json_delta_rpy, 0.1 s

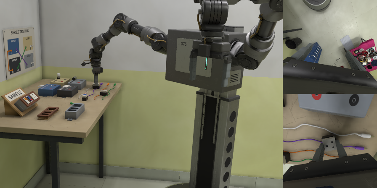R 107 -836 37, 0 0 -100, -48 -88 0, 37. L 525 353 324, 0 0 -100, 0 100 0, 110. Base. Camera 1354 902 523, -67 -69 -25, -72 69 3

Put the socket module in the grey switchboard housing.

{"right": {"position": {"x": 0.7, "y": 0.3, "z": 12.3}, "rotation": {"roll": 0.0, "pitch": 0.0, "yaw": -0.2}, "grip": 0.00}}
